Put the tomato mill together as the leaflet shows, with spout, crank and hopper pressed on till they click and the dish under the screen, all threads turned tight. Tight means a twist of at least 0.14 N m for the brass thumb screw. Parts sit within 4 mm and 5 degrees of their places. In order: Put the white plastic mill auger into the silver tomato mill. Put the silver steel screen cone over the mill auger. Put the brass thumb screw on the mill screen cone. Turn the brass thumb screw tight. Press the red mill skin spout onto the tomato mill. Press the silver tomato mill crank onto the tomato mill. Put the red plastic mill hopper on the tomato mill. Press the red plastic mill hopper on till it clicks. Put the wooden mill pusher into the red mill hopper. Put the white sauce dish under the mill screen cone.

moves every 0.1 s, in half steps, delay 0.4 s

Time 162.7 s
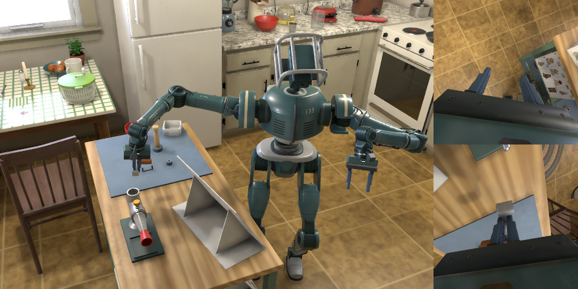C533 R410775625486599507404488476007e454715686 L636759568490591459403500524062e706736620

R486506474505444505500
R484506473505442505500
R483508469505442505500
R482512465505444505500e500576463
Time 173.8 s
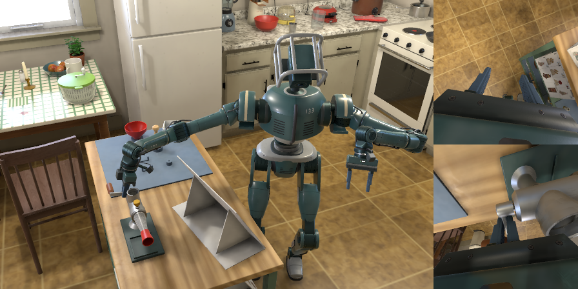C533 R402782591475596491535500406007e457745657 L636759568490591459403500524062e706736620

hold
hold
R500498500
R503498493502500502510
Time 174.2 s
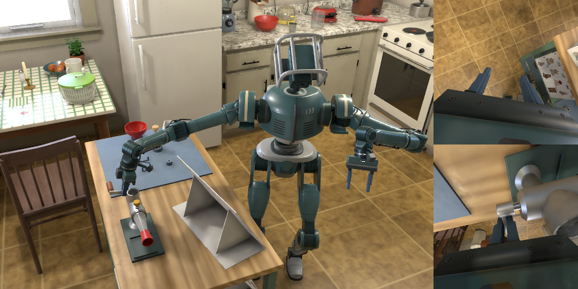C533 R401782593475596492535501406007e456744658 L636759568490591459403500524062e706736620

hold
hold
hold
R500496500
R506474501
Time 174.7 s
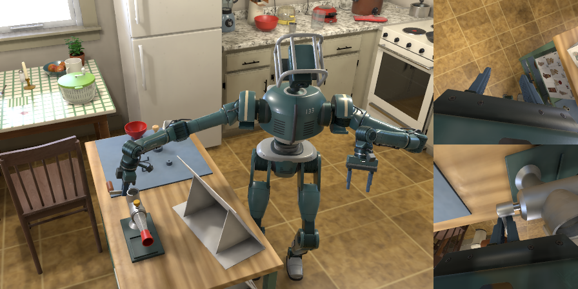C533 R401782593474596493534502406008e457744658 L636759568490591459403500524062e706736620

R513452503
R513454505
R509470504
R504486501
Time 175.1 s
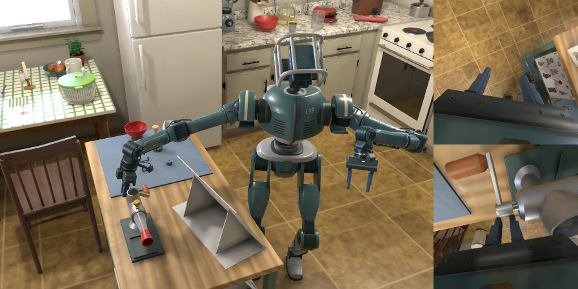C533 R401781593474596493535502406017e457744657 L636759568490591459403500524062e706736620

hold
hold
hold
hold
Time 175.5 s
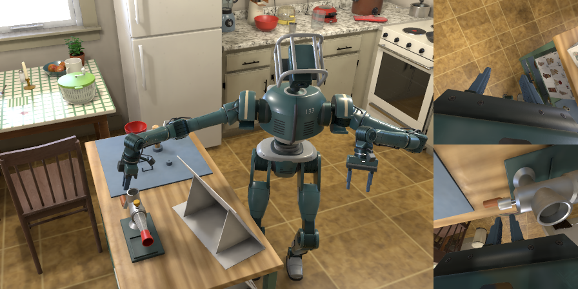C533 R404773593474596493535502406017e456741658 L636759568490591459403500524062e706736620

R500498508494524491540
R498496517488546484540
R498496521487554480540
R501500522489554480537e500502498
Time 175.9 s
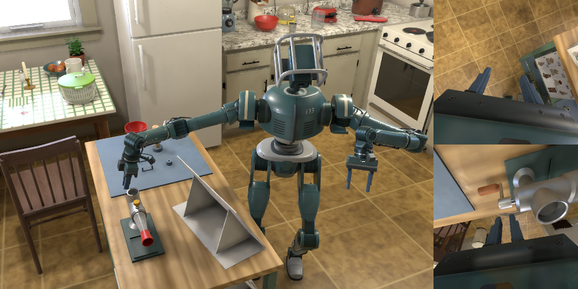C533 R404772593474596493534502406017e456741658 L636759568490591459403500524062e706736620

R498508521490556482500e500506502
R498514521490554482500e500508508
R498518521492554481500
R500524520492554483500
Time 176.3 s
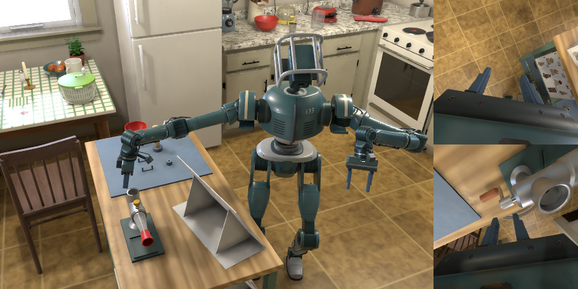C533 R404772596482598492508494400035e456741658 L636759568490591459403500524062e706736620

R500528518494554483500
R498530519494556483500
R500536518494556483500
R498540519496556482500
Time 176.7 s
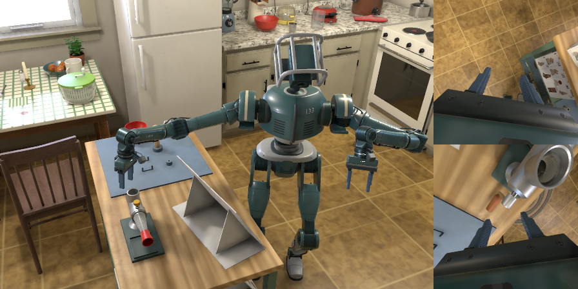C533 R403774601492599490465488407063e456742659 L636759568490591459403500524062e706736620

R498546519496554482500
R499554515497550484500
R500560508498538490500
R502564500499522494500
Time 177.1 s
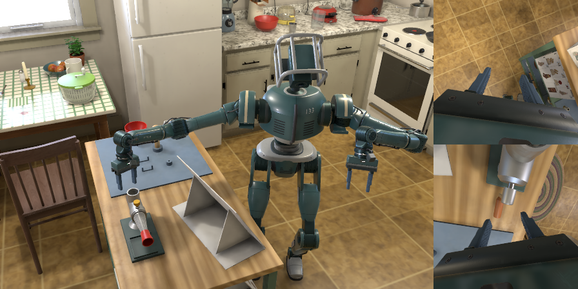C533 R403781605500599487428491431063e455744663 L636759568490591459403500524062e706736620

R503562493499510496500e510530490
R502554491500502500463
R503532493
hold
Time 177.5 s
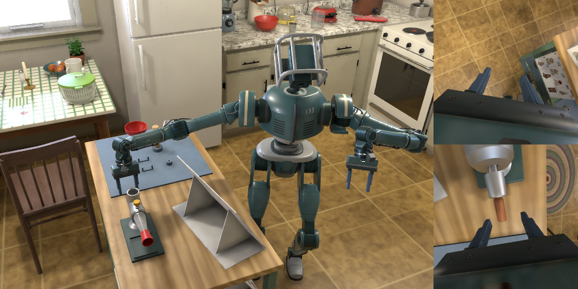C533 R403793608505599484408499461063e456748667 L636759568490591459403500524062e706736620

R500500500500500500500
R500500500
hold
hold
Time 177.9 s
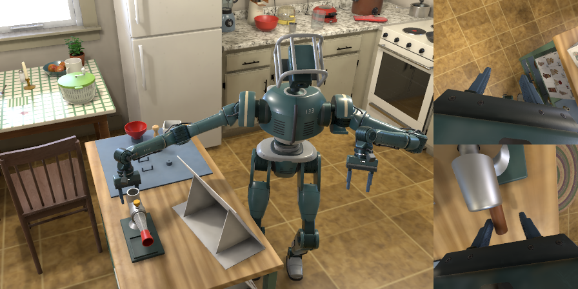C533 R404804607506598484406500465052e457753665 L636759568490591459403500524062e706736620

hold
hold
hold
R500500500500500500514
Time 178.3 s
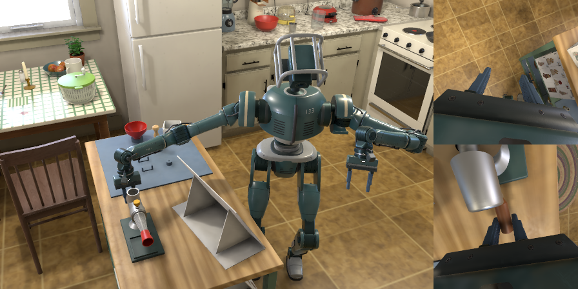C533 R404804607506598483406500465026e457753665 L636759568490591459403500524062e706736620

hold
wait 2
R498484502
R497456507
R502430508498500502500
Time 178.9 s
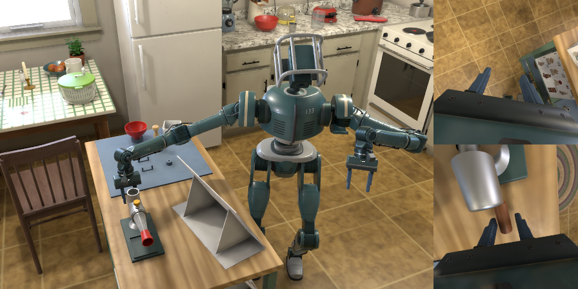C533 R404804607506598484406500465040e457753665 L636759568490591459403500524062e706736620

R510414506495502505500
R522404499492502510500e490478547
R535394490487502515500e495486552
R544388486484504520500e497494542
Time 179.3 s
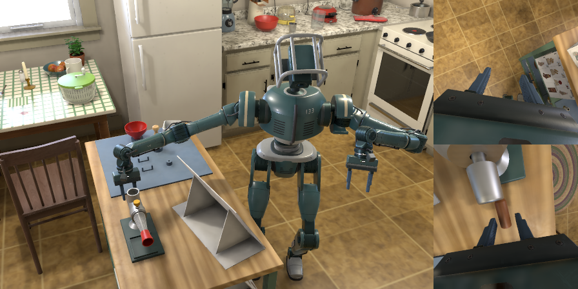C533 R403797608506598483406499465040e457752666 L636759568490591459403500524062e706736620

R546386486482504520500e499500525
R544386486482504520500e500500508
R544388486483504518500
R546388486483504518500
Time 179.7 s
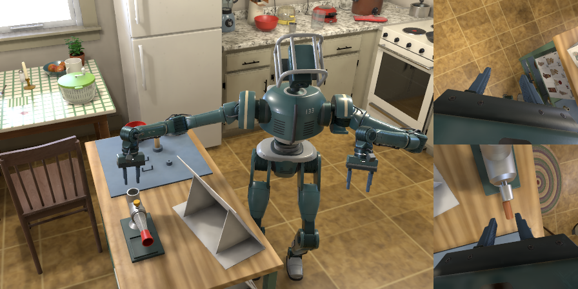C533 R409775607495597476406487467040e455747676 L636759568490591459403500524062e706736620

R548388487483504518500
R551390489483502518500
R553392488485502516500
R559392491485504514500
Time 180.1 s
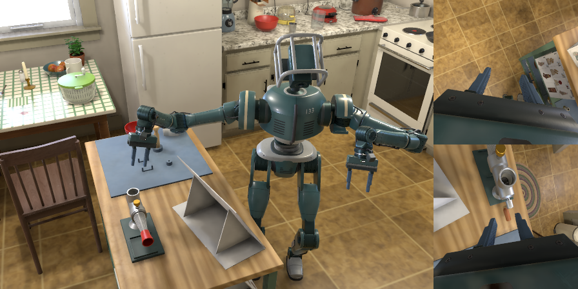C533 R420747603477590462409466474040e454744679 L636759568490591459403500524062e706736620

R566394494484504512500
R573404496486502509500
R580410501489500506500
R589420503490500502500
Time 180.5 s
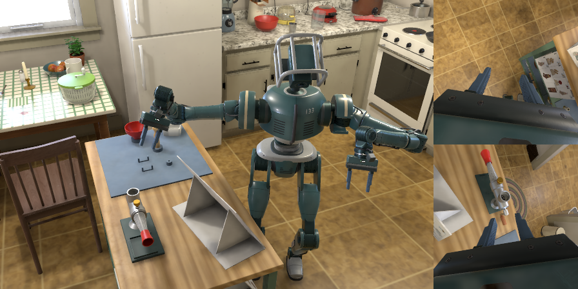C533 R431726601466582454414454480040e453735680 L636759568490591459403500524062e706736620

R599426503491502498500
R607442501492502493500
R614460498494502491500e532424497
R617486491499504484500e532432489
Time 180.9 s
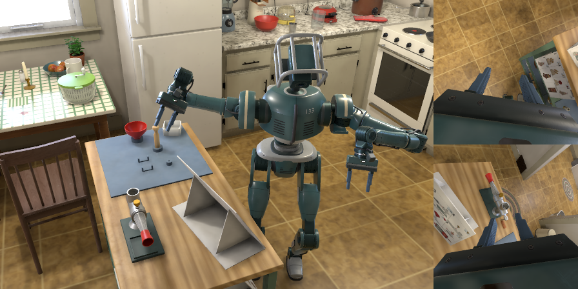C533 R447705601460575447417446487040e454715685 L636759568490591459403500524062e706736620

R619518480503504477500e533438481
R610544470506504472500e527452472
R602566461508504470500e521466463
R593578457509504467500e515476456
